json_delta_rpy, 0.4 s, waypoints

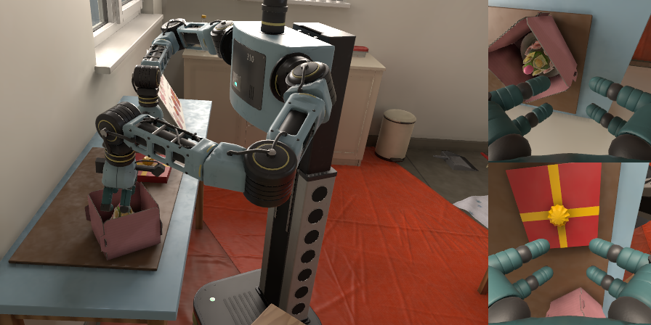R 328 -243 909, 0 1 -100, -87 49 0, 39, tips 19 -28 112, 19 28 112, -19 27 112, -19 -28 112. L 485 157 969, 3 -21 -98, 35 92 -19, 38, tips 19 27 112, 19 -27 112, -19 -28 112, -19 28 112. Base. Camera 579 951 1510, -39 -79 -48, -91 41 7

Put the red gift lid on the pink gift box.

{"right": {"position": {"x": 5.1, "y": -33.5, "z": -35.7}, "rotation": {"roll": -0.5, "pitch": 0.0, "yaw": 0.0}, "thumb": {"thumb_x": 0.0, "thumb_y": 0.4, "thumb_z": 0.5}, "index": {"index_x": 0.0, "index_y": 0.6, "index_z": 0.4}, "middle": {"middle_x": 0.0, "middle_y": 0.3, "middle_z": 0.3}, "ring": {"ring_x": 0.0, "ring_y": 0.0, "ring_z": 0.7}}, "left": {"position": {"x": -27.9, "y": 61.7, "z": 15.6}, "rotation": {"roll": -6.5, "pitch": 8.5, "yaw": 28.3}, "thumb": {"thumb_x": 0.0, "thumb_y": 0.1, "thumb_z": 0.0}, "index": {"index_x": 0.0, "index_y": 0.6, "index_z": -0.4}, "middle": {"middle_x": 0.0, "middle_y": 0.1, "middle_z": -0.5}, "ring": {"ring_x": 0.0, "ring_y": -0.2, "ring_z": -0.1}}, "base": {"forward": 0.5, "left": 0.0, "turn_left": 0.0}}
